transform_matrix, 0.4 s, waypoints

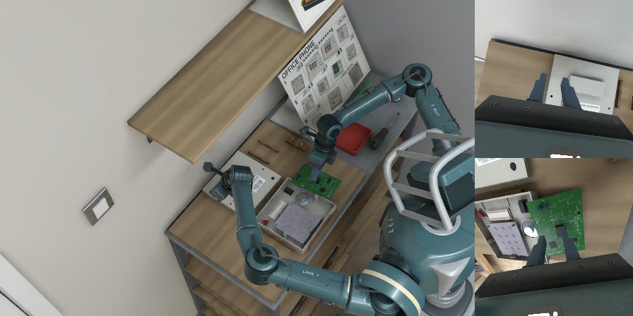R 440 -118 85, 1 25 -97, 8 -97 -25, 32. L 668 122 106, 51 -2 -86, -4 -100 0, 30. Base. Camera -26 770 1639, 38 -42 -82, -81 -59 -8
right matrix: 0.997 0.076 0.013 0.440 0.070 -0.966 0.249 -0.118 0.031 -0.248 -0.968 0.085; gripper: 0.032
left matrix: 0.861 -0.038 0.507 0.668 -0.030 -0.999 -0.023 0.122 0.508 0.005 -0.862 0.106; gripper: 0.030
base: 0.000 0.000 0.000

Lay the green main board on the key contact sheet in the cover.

right matrix: 0.997 0.073 0.010 0.441 0.068 -0.966 0.248 -0.122 0.028 -0.246 -0.969 0.085
left matrix: 0.860 -0.039 0.508 0.668 -0.031 -0.999 -0.023 0.122 0.509 0.004 -0.861 0.106
